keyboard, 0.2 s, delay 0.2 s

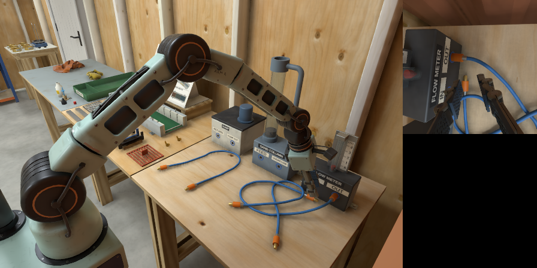R 354 579 643, 40 91 4, -42 23 -88, 32. Base. Camera 670, -1 50 86, 100 2 0

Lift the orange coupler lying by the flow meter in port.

> a2 f3 w7 i1 e6 l1
